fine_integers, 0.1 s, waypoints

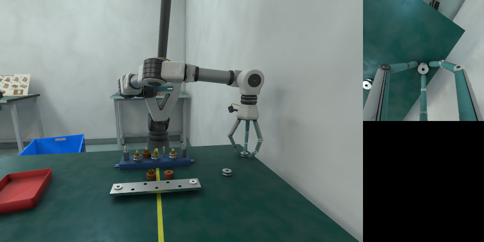R 702 166 14, 0 0 -100, 25 97 0, 38, tips 0 -25 199, 21 13 199, -22 13 199. Base. Camera 1295 -349 329, -90 37 -24, 38 93 0
70249,16639,1393,-3901,-31134,4,3777,0,-2548,19886,2147,1267,19911,-2196,1285,19931,0,0,0

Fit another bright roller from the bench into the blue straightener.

70254,16618,1391,-3902,-31139,3,3035,0,-2248,19886,1847,1067,19911,-1796,1085,19931,2,-47,2
